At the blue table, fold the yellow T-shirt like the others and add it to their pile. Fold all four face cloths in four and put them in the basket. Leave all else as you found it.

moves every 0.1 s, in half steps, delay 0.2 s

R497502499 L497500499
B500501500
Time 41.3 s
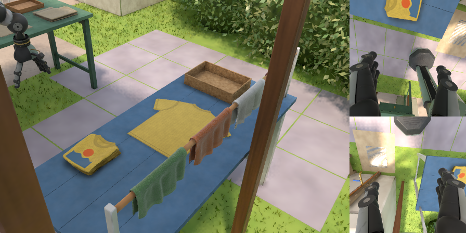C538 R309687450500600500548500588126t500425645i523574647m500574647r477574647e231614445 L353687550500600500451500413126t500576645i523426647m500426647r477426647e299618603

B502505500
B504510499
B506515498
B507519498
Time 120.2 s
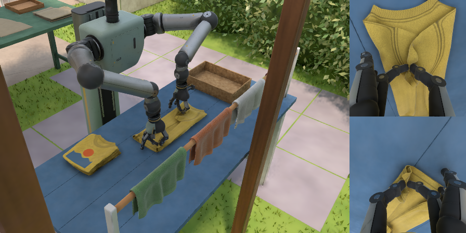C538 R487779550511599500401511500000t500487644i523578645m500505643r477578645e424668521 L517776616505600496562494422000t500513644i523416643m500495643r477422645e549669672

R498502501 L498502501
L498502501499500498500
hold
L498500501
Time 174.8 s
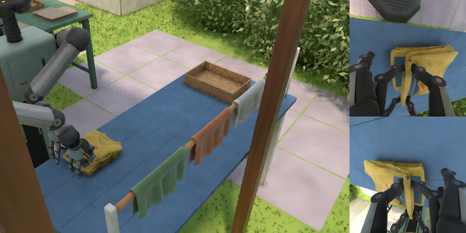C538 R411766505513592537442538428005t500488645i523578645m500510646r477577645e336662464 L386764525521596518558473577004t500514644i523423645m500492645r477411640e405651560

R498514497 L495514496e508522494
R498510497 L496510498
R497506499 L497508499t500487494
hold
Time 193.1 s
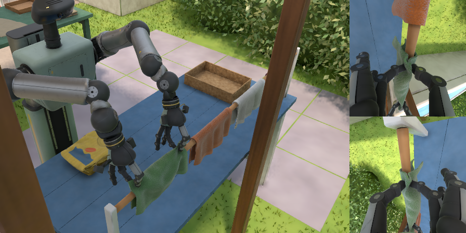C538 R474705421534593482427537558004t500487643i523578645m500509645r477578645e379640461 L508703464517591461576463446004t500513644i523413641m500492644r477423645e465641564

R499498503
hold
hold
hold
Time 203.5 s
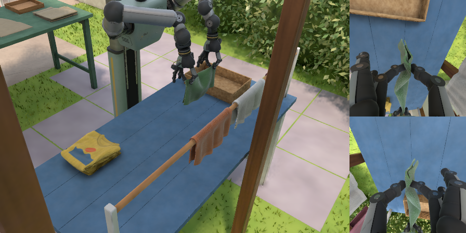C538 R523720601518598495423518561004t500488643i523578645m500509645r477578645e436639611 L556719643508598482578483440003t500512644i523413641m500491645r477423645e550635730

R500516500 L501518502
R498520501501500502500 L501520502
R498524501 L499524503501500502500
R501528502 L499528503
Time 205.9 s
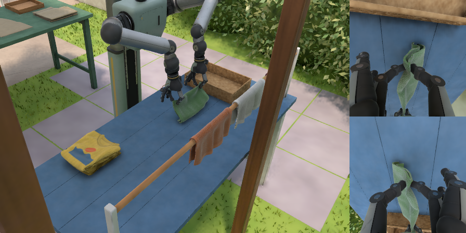C538 R507761613513599498422511561004t500488643i523578645m500509645r477578645e431662599 L541760656505599488579489440003t500512644i523413641m500491646r477423645e560653727

R470530523 L470530523501500502500
R471530522501500502500 L470528523501500502500
R473528521502500503500 L473528521501500502500
R475528520e494522495 L475528520501500502500
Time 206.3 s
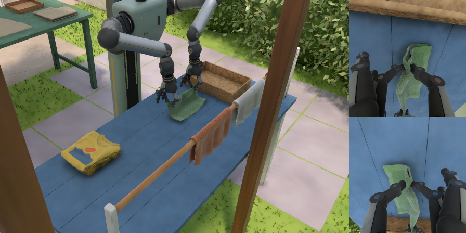C538 R500767617512599499421510561004t500488643i523578645m500509645r477578645e428665598 L534766661504599489579490440003t500512644i523413641m500491646r477423645e560657726

R478528520e490532492 L478528520501500502500
R480526516e491528494 L479526519
R482522512499500503500 L481524515503500501500
R485520513 L485522513
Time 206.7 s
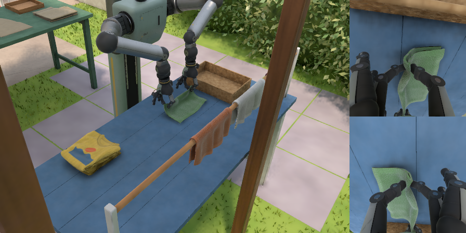C538 R495773621510599500421508561004t500488643i523578645m500509645r477578645e426670597 L529772665503599490579492440003t500512644i523413641m500491646r477423645e561660724

R486520512m500491496 L488520511
R488518511 L488516511
R490516510 L490514510
R493512507 L493512507
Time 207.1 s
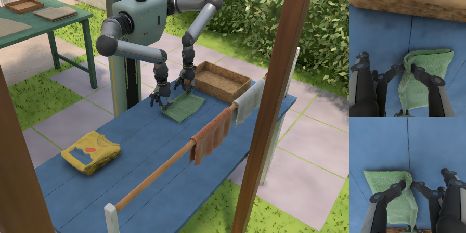C538 R492777624509600499421507561004t500488643i523578645m500509645r477578645e426673597 L526776667503600491579493439003t500512644i523413641m500491646r477423645e560663722

R495510506 L495512506
L496508505
R497504502
hold
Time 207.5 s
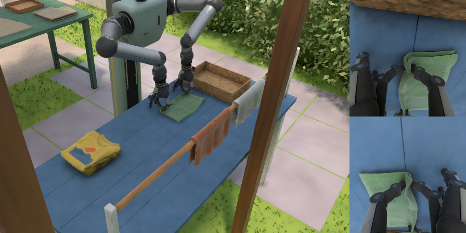C538 R491780625509600499421507561004t500488643i523578645m500509645r477578645e426674596 L524778668503600491579492439003t500512644i523413641m500491646r477423645e560664722

L498502501
hold
hold
hold
hold
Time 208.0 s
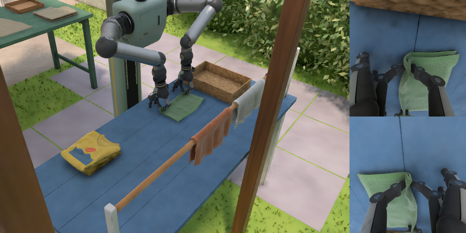C538 R491780625509600499421508561004t500488643i523578645m500509645r477578645e426674596 L524779669503600491579493439003t500512644i523413641m500491646r477423645e560664722

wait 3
R498502504501498502500 L498502504501500502500
R496502505 L496502505r500499500
R496502505501500502500t500503499i500507497m500494498r500507497 L495502503502500503500t500496498i500496497m500507497r500493497
R495502506502500503500t500499501i500513493m500501500r500516491 L493502505t500499500i500493495m500500499r500486493
R495502506t500494501i500518489m500506501r500519489 L496504505501500502500t500505501i500486489m500493501r500483490
R495502506501500502500t500495501i500514491r500515490 L496504505501500502500t500503501i500487490m500495501r500487491
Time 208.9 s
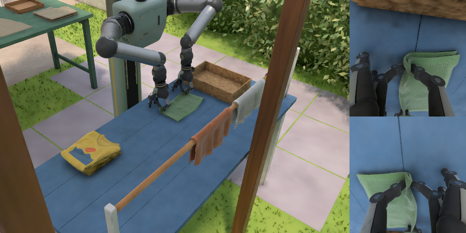C538 R490780625508600501421506561004t500488643i523581644m500510645r477581644e426674596 L524779669501600493579495439004t500512644i523412640m500491646r477419644e561665722

R493502505501500502500t500492501i500511493m500508501r500511491 L495502506502500503500t500507501m500493501r500487490
R493502505502500503500t500496501i500507495m500503501r500507494 L495502506t500505501m500497501
R493502507t500495500i500506495m500505500 L493502507501500502500t500508500m500496500
R490500510501500502500t500498500m500502500 L490502510501500502500t500505500m500499500r500497498e496494498
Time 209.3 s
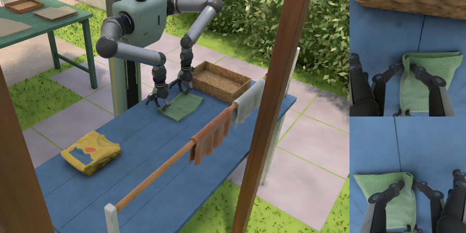C538 R488780626506600502421503561018t500481645i523600632m500517647r477600631e426674596 L522779670499600494579497439016t500517645i523398630m500484647r477400631e561665722

R488500511501500502500t500495500m500505500 L488502511501500502500t500508500m500496500
R487502509501500502500t500498500i500503498m500502500 L485502510502500503500t500505500m500498500
R488502511502500503500t500495500m500504500 L487502509t500507500m500495500
R488502511t500499500i500504497m500501500 L488502511501500502500t500504500m500498500
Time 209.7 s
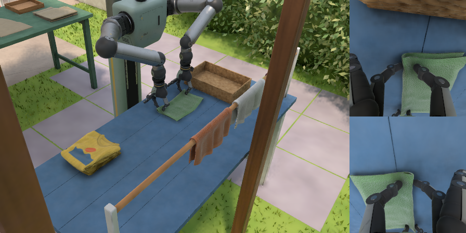C538 R487780628505600503421502561025t500478645i523599632m500520647r477602629e426674596 L520779672498600495579498439024t500523645i523397629m500481647r477397629e560665722

R488502511501500502500t500495500i500502498m500505500 L488502511501500502500t500506500m500495500
R486502512501500502500t500492500m500507500 L486502512502500503500t500508499m500493500
R488502511502500503500t500491500 L488502511t500507499m500493500
R488502511t500492500i500502498 L488502511501500502500t500505499
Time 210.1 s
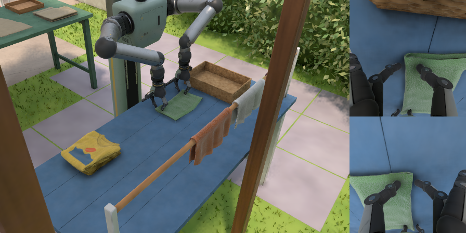C538 R484781630503600504421500561032t500474645i523602630m500524647r477602629e425675596 L518779673496600496579500439035t500530645i523398629m500477647r477397629e561665722

R488502511501500502500i500503497 L488502511502500503500
R488502511501500502500 L487502509t500500499
R492502506501500502500t500499500 L492502506t500498500
Rt500501500 Lt500497501
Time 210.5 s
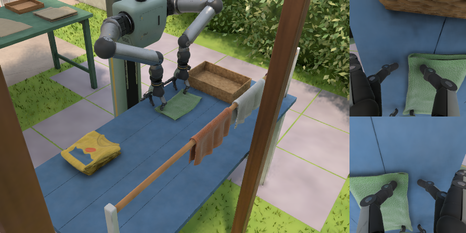C538 R482781632501600506421498561046t500466645i523600631m500529647r477602629e424675596 L515779675494600498579503439047t500536644i523398629m500472647r477397629e561666722

Rt500502500 L499502503t500496501
Rt500503500 Lt500495501
Rt500504500 Lt500495500
Rt500504500
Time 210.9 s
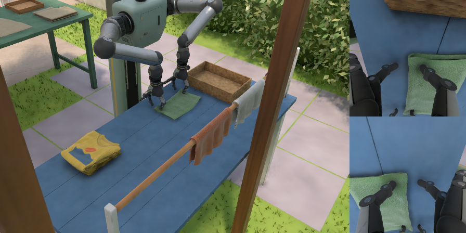C538 R481781632501600506421497561046t500466645i523600631m500529647r477602629e424675596 L515779676494600498579503439045t500534645i523398629m500471647r477397629e561666722

Rt500504500 Lt500496500
hold
Rt500503500 Lt500497500
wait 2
R501500502500498500500t500499500m500502500 Lt500501500m500498500
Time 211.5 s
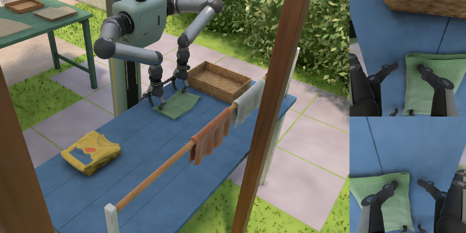C538 R481781632501600506421497561041t500470645i523600631m500529647r477602629e424675596 L515779676494600498579503439041t500530645i523398629m500471647r477397629e561665722

R499498503500496500500 L499500503500496500500t500502500
R498492501501492502500t500498499 L498494504500492500500
R498486501501490502500t500498499 L499490503498490501500t500502500
R501480502500486500500t500498500 L499486503498486501500t500502500
R501474502500482500500e503478505 L501482504500480500500
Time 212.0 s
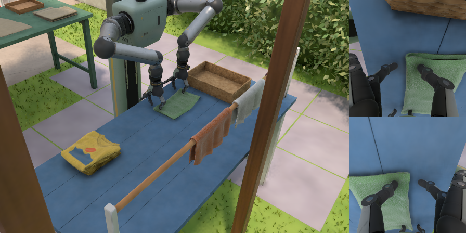C538 R481779632500600507418496557044t500469645i523600631m500531647r477602629e424674596 L514778676494600497582503442044t500531645i523398629m500470647r477397629e561665723

R504468499500478500500 L499478506500476500500
R509464499500474500500 L498476504498474501500
R514460495501470502500 L498472504497470499500
R522458492501466502500 L498466501497468499500
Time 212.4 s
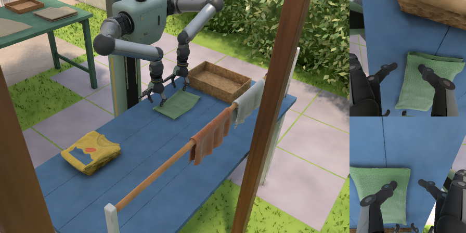C538 R482773632499600507411496545046t500467645i523600631m500531647r477602629e424669597 L514774677494600496589503455045t500532645i523398629m500470647r477397629e563663725

R528462491501464502500 L497464499500466500500
R533464487500464500500 L498464497500464500500e497478507
R539468486500464500500 L495466493497462499500e496480505
R541472486501464502500 L495468489497462499500e494482502
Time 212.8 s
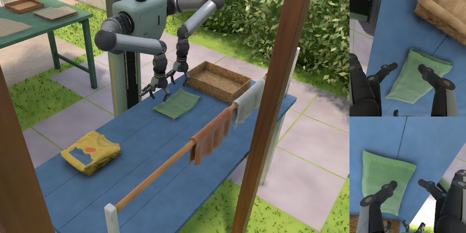C538 R487764630496600507402495520046t500467645i523600631m500531647r477602629e428664598 L514766676496600494598503479045t500532645i523398629m500470647r477397629e563659727

R545478488501462502500 L493472483498462501500
R548482489500464500500 L492476474498464501500
R552486491502464499500 L490484471499464498500
R552490494503464501500 L488490469499464498500
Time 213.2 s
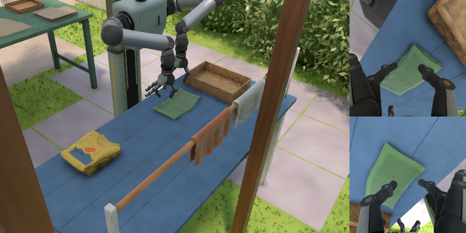C538 R496758626494600507400494492046t500467645i523600631m500531647r477602629e437659601 L513759673498600491600503507045t500532645i523398629m500470647r477397629e561656727

R551496497501464502500e558486521 L487496467497464499500
R552500501500464500500e557484524 L486502466497464499500
R551504506500462500500 L486506469497464499500
R550506509500464500500 L486508469497464499500
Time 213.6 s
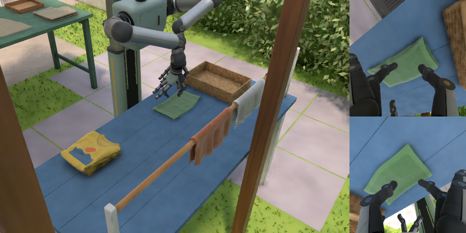C538 R508757624491599506406494465046t500467645i523600631m500531647r477602629e449656605 L511757666501599489594503534045t500532645i523398629m500470647r477397629e557657721

R549510515502464499500 L486510469498464501500
R544514518502466499500 L485510471498466501500
R535516522500470500500 L486510473497470499500
R529516524500474500500 L489508476497474499500
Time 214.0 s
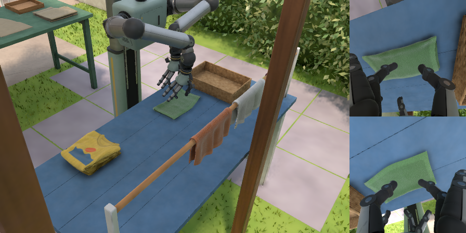C538 R519758626490599505420495441046t500467645i523600631m500531647r477602629e461656610 L508759658503599489581504559045t500532645i523398629m500470647r477397629e552661714

R525514522500476500500 L489508481497476499500e480504482
R518512519500480500500 L491508484497480499500
R513510515500484500500 L494506487499484498500
R510510515500488500500 L493504490500488500500
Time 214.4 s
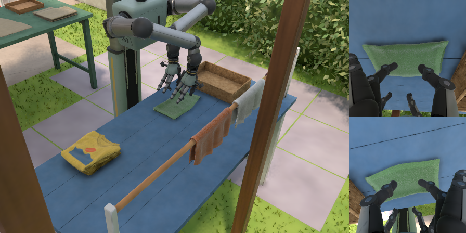C538 R526762631489599503434495425046t500467645i523600631m500531647r477602629e468657615 L505761653506599488566505575045t500532645i523398629m500470647r477397629e548662710

R507506510500492500500 L495504496500492500500
R505504507 L497504499
R501502504500498500500 L497502499498498501500
hold
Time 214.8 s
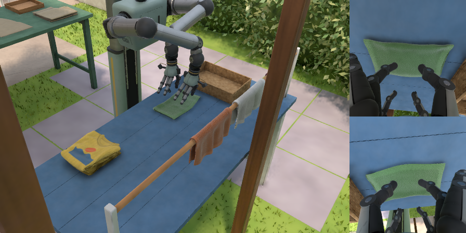C538 R527763633488599502439495421046t500467645i523600631m500531647r477602629e471658616 L505762651507599489561505579045t500532645i523398629m500470647r477397629e546663708

hold
hold
R498504501t500498500m500502500 L499506503t500502500m500497500
R498508501 L499510503
R497516502 L498516501
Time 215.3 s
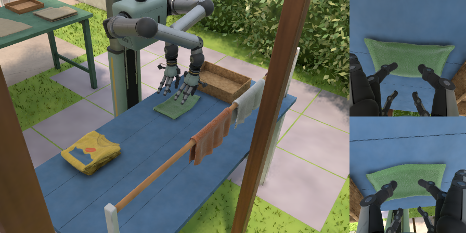C538 R527763633488599502440495421046t500467645i523600631m500531647r477602629e471658616 L504762651506599488561505579045t500532645i523398629m500470647r477397629e547664708

R498524504 L497524502
R496532505 L497530502
R496534505 L497534502
R496536505 L495536503
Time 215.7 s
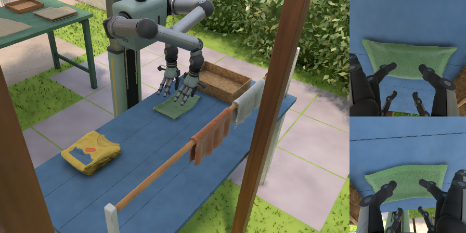C538 R527767634488599502440495421049t500466645i523600631m500533647r477602629e472661616 L504766651506599488561505579049t500534645i523398629m500467647r477397629e546667707

R496536505 L495536503
R498536504 L497536502
R496536505 L497536502
R496530505 L497532502
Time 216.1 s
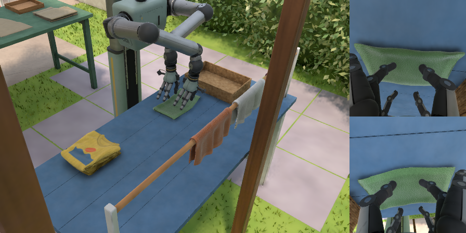C538 R526775634488599502440495421049t500466645i523600631m500533647r477602629e474665616 L503773651506599489561505579050t500534645i523398629m500467647r477397629e546672706

R495526503 L497526502
R497518502 L497518502
R499512503 L497512502
Le495500496
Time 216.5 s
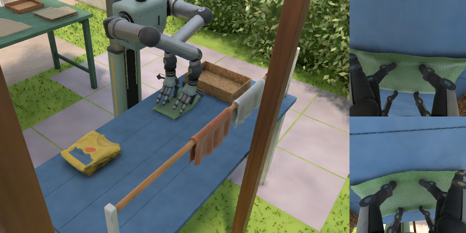C538 R526781635488599502440494421049t500466645i523600631m500533647r477602629e475669615 L503779651506599488561505579050t500534645i523398629m500467647r477397629e545676705

R498504501 L497508502500500500500t500501500
hold
hold
Rt500501500i500502498m500498500 Lt500499501m500502500
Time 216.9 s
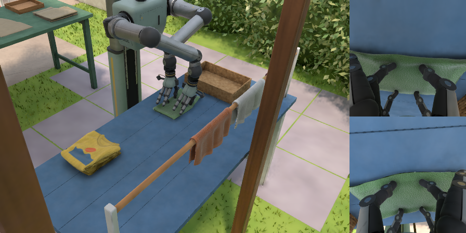C538 R526782635488599502439495421049t500466645i523600631m500533647r477602629e475669615 L503780651507599489561505579050t500534644i523398629m500467647r477397629e544675704

Rt500504500m500493499r500499501 Lt500498500m500505499
Rt500509499i500499501m500485497r500495504 Lt500493499i500503502m500513497r500503502
Rt500514497i500496503m500480494r500494505 Lt500487498i500506505m500520495r500506505
Rt500514497i500494505m500483495r500494505 Lt500486497i500506505m500519495r500506505
Rt500509499i500493505m500492499r500494505 Lt500487498i500506505r500506505
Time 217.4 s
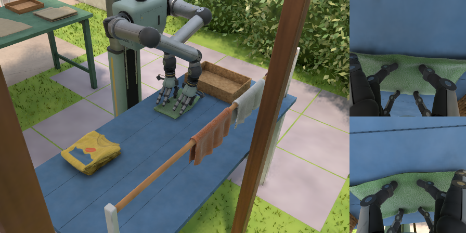C538 R526782635488599503439495421031t500472644i523598633m500521644r477599632e475669615 L503780651507599489561504579036t500531644i523401632m500477645r477400632e544675704

Rm500499501r500494504 Lt500492499i500505504m500505499r500505504
Rt500500501i500499500m500504503r500498501 Lt500498501i500501501m500498502r500502501
Rt500495502i500507495m500509503r500505496 Lt500504502i500495496m500491504r500495496
Rt500492502i500511491m500513503r500510492 Lt500508503i500493494m500486504r500492493
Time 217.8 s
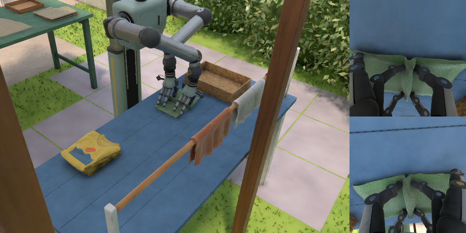C538 R526782635488599502439495421017t500480643i523592637m500515644r477592637e475669615 L503780651507599489561505579017t500521642i523405636m500487643r477406636e545675704

Rt500491502r500509493 Lm500486503r500492494
Rt500492502 Lt500509502m500488502
Rt500493501i500504496m500505501 L502506503t500509502i500496496m500491501
Rt500494501i500504496 Lt500510502m500493501
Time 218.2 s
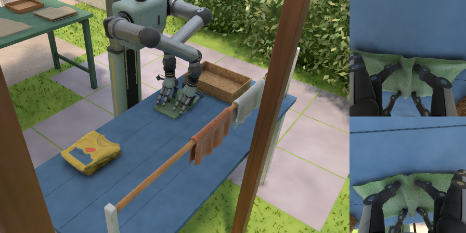C538 R526782635488599502439495421034t500474644i523599632m500525646r477602630e475669615 L502780651507599488561505579031t500524644i523402633m500475646r477398630e545675704

Rt500498501m500500501 Lt500504502m500499501
Rt500503499i500503497m500495499 Lt500500501m500504500
Rt500509498i500501499m500488497r500497503 Lt500494499i500498498m500513497r500503503
Rt500514496i500498502m500481494r500494505 Lt500489497i500501501m500520494r500506505
Rt500513496i500495504m500483494r500493506 Lt500488497i500504503m500519494r500506505
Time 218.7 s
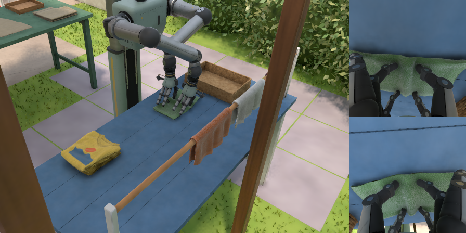C538 R526781635488599502440495421035t500472645i523598633m500525646r477603629e475669615 L503780651507599489561505579036t500526644i523402633m500472647r477397629e545675704

Rt500511497i500495504m500487496r500494505 Lt500489497i500505504m500514496r500506505
Rt500505500i500494504m500497500r500494505 Lt500493499i500505504m500506499r500506505
Rt500502501i500497502m500500502r500496503 Lt500495500i500505504m500503500r500506505
Rt500498502i500504497m500504503r500502498 Lt500498501m500500501r500506505
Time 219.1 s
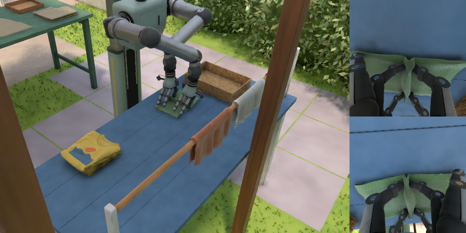C538 R526782635488599502440495421007t500484641i523593637m500509641r477596635e475669615 L503780651507599489561505579010t500516642i523407637m500489642r477404635e545675704

Rt500494503i500512490m500510504r500506495 Lt500495499i500502501m500505499
Rt500493503m500511504r500507494 L498504501t500496499m500505499
Rt500497502m500503502r500507494 Lt500492498m500510497
Rt500503499i500503497m500492498r500502498 Lt500491498m500511497
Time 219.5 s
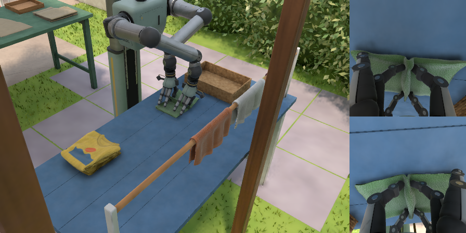C538 R526782635488599502440495421015t500482644i523597634m500515645r477597634e475669615 L503780651507599489561505579010t500515643i523413641m500488643r477411640e545675704

Rt500509497i500499500m500483494r500495504 Li500497498m500511496
Rt500511496i500497503m500482493 Lr500499499
Rt500511496i500496503m500486494r500494505 Lt500491497m500512495
Ri500496503r500493505
